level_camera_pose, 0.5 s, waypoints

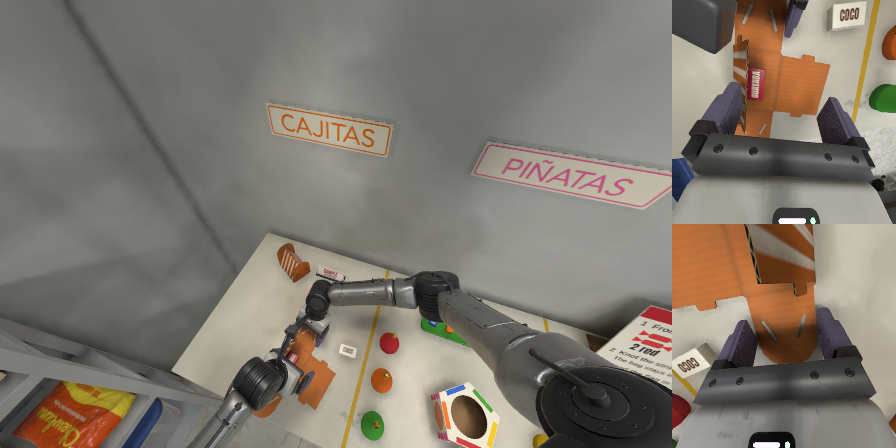R -87 842 240, -23 91 -35, -83 0 55, 75. L -115 754 128, 28 90 32, 83 -6 -56, 93. Base. Camera 862, 0 76 65, 100 0 0
R478711310477591465417500555075 L471688282528590532583494444093 B500500500

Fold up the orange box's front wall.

R478711310476591465417500555072 L484703274518590539583507444093
